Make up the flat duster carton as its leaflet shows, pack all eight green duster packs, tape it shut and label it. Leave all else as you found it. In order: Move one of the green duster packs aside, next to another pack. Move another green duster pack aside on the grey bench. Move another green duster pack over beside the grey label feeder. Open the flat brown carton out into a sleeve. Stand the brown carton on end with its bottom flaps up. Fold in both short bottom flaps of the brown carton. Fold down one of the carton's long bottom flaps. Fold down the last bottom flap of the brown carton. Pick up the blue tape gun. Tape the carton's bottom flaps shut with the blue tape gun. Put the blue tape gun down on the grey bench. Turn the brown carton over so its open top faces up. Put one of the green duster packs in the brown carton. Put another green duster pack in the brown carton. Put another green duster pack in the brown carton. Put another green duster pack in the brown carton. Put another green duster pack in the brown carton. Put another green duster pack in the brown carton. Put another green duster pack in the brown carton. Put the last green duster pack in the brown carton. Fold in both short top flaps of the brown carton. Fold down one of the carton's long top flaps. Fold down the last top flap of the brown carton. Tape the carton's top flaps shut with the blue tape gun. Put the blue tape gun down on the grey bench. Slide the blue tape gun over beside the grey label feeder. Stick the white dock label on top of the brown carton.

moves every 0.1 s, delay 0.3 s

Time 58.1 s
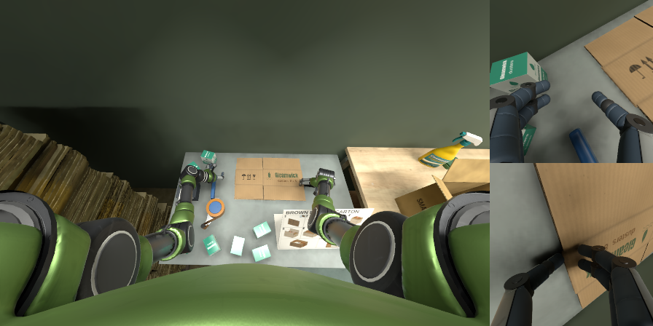C561 R597751352457587526413453513019t500481645i512518647m488516646e570650273 L457732369525569568581524446059t500539646i512462646m488462647e442655262 E500560

R485499499
hold
hold
hold
hold
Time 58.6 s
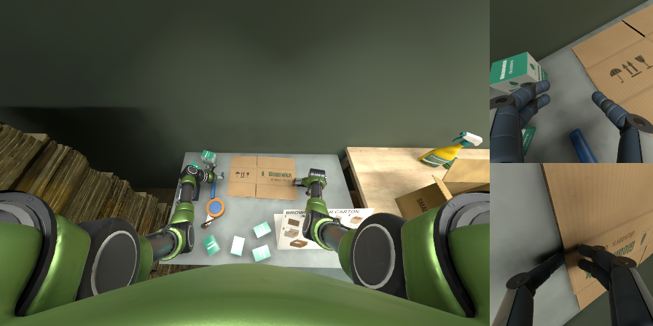C561 R585751353457587526413453513017t500482646i512518647m488516646e566652270 L457732369525569568581524446059t500539646i512462646m488462647e442655262 E500560

R504490499t500499499 L501498498500505501500
R508480499 L503497497500510501500
R509468499 L504495497500514501500
R508461499499499501500 L504495496500515500500
R506463499495494507500 L503495497500511500500
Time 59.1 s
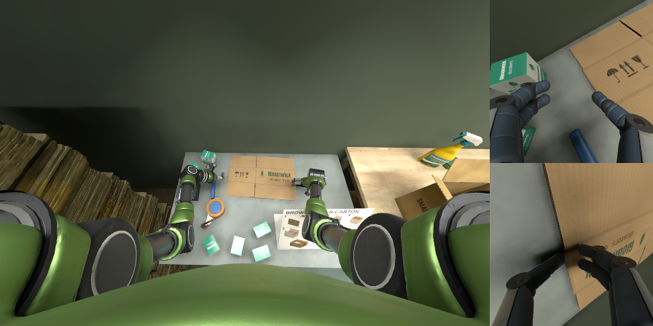C561 R585750352457587526413453513018t500482646i512518647m488516646e565652269 L457732369526569567579525444059t500539646i512462646m488462647e442655262 E500560

R505468499490489514500
R505473499489486518500
R505476499490486518500
R504482499494490513500
hold
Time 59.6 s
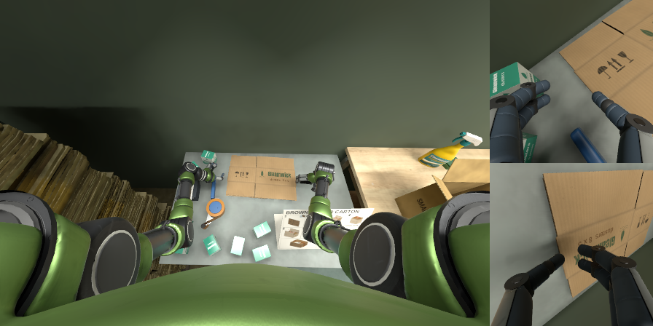C561 R588737352449584518416447511018t500482645i512518647m488516646e566653268 L459730368535569563570525433059t500539646i512462646m488462647e441654266 E500560

hold
R499497498499499501500
hold
hold
hold
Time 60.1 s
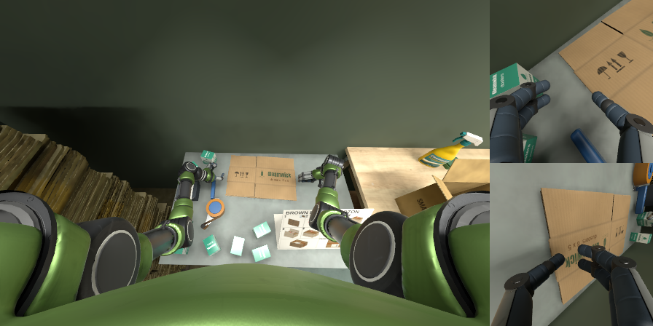C561 R588731351436577506423436506018t500482645i512518647m488516646e572649276 L459730368536569563570525433059t500539646i512462646m488462647e441654266 E500560

hold
R500500500
L500500499
hold
hold
hold
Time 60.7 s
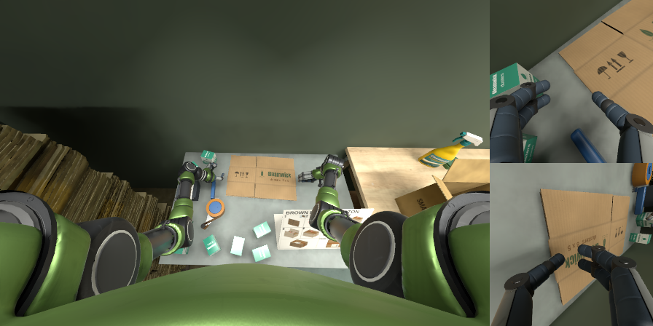C561 R588731352436577505423436506018t500482645i512518647m488516646e573649277 L459730368536569563570525433059t500539646i512462646m488462647e441654266 E500560

R500500499
R500505499e501505501 L500504499e500505502
R500512499e501513501 L500512499e500513502
R499520498e500521501 L500521499e500521502
R499524499e500525501 L499524500e500525502
R499521499e500522501 L499521500e500522502
hold
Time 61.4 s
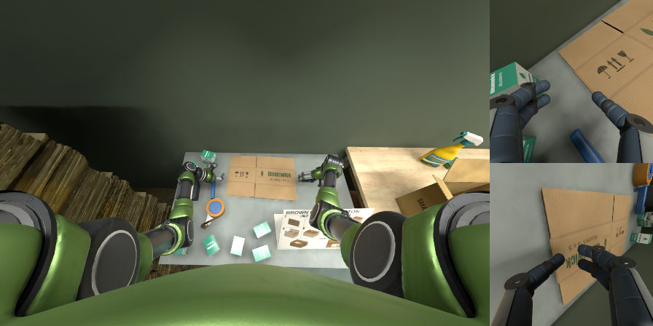C561 R588732352436577505423436506018t500482645i512518647m488516646e573648277 L459731368536569563570525433059t500539646i512462646m488462647e441654266 E500560

hold
hold
hold
L500500498
hold
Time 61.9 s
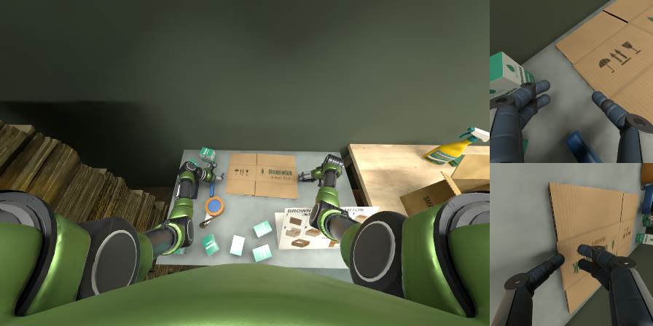C561 R588731352436577505423436506018t500482645i512518647m488516646e573649277 L459730368536569563570525433059t500539646i512462646m488462647e441654266 E500560

L500500498
R499500499 L499500498499500500500
hold
hold
hold
R499509499 L501507499
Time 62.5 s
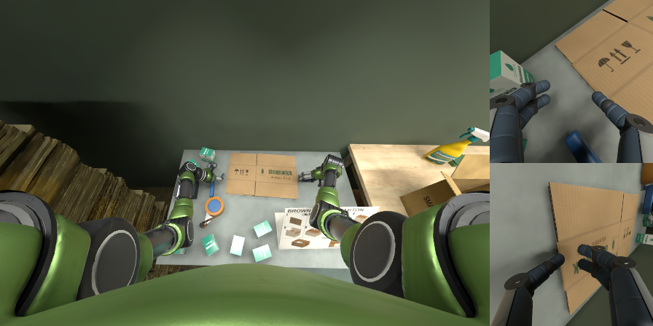C561 R588731352436577505423436506018t500482645i512518647m488516646e573649277 L459731368536569563570525433059t500539646i512462646m488462647e441654266 E500560

R498518499500501501500 L502515499
R497526500 L504522499
R496527500 L504525499
R493521500 L504525499
R489511500 L503524499501500500500
R487503500 L502517498
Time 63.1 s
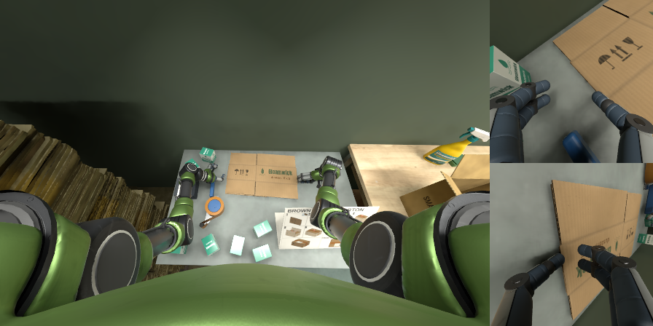C561 R588736352436576505424435507018t500482645i512518647m488516646e574648279 L459734368536570562570524433059t500539646i512462646m488462647e440653268 E500560

R486497500
R487491500
R487486501 Lt500501500
R489481501t500502500 Lt500502500
R489478500t500504500 Lt500504500
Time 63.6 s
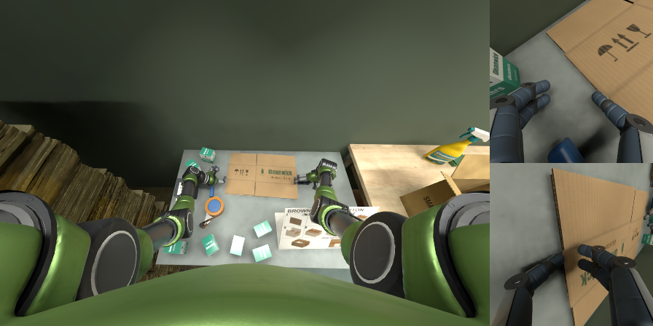C561 R584741352436576506424435507018t500481645i512518647m488516646e573647281 L461742368536569563570525433059t500538646i512462646m488462647e440652273 E500560

R490474500t500506499 Lt500506501
R489469499t500508499 Lt500508501
R486460500t500509498 Lt500510501
R482452500t500510498 Lt500512501
R474448500t500512497 Lt500513501
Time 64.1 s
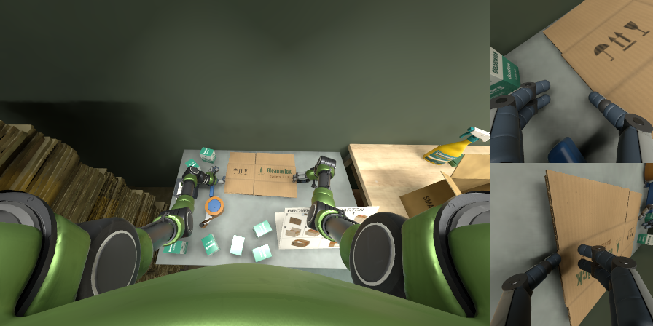C561 R581735353436577506424436507023t500476647i512518647m488516646e570649277 L460742368536569563570525433054t500534644i512462646m488462647e439652274 E500560

R466449500t500513497 Lt500515502
R456454501500499502500t500514497 Lt500517502
R448460502t500514497 Lt500521502
R441467503t500516496 Lt500525502
R438473504t500517495 L506505497499500499500t500528502
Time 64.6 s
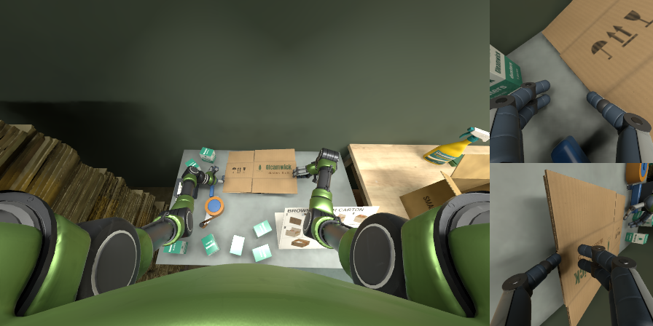C561 R576717354437578507423437507023t500477647i512518647m488516646e566652271 L459742369535569563569526433050t500530644i512462646m488462647e439652274 E500560

R440477504 Lt500527501
R438484504t500502500 L505506496t500528500
R437490504t500496502 L505506496t500529500
R440496503t500491504i500499500 L504505496t500529499
R455501502t500488505m500498500 L501498497t500525499
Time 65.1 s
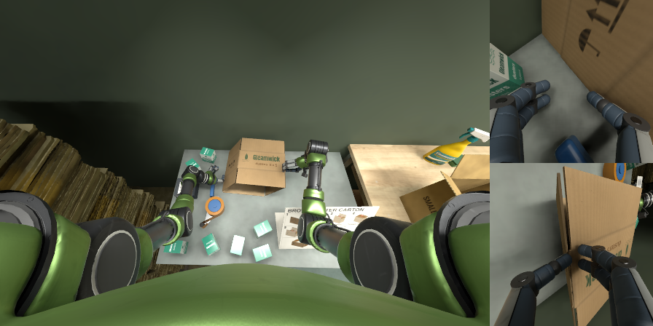C561 R559704355437577506423437507007t500492642i512518647m488516646e561653269 L460741369536569563570525433052t500531645i512462646m488462647e440651275 E500560

R474503500t500491503i500496500 L497490498500501501500
Rt500494502m500496500 L490472501499510501500t500516498
Rt500496501i500495500 L484450505499519501500t500507499
R499501498i500495499m500495499 L480430511501524500500t500498500
R497502498i500495499 L479421516503524499500t500484501
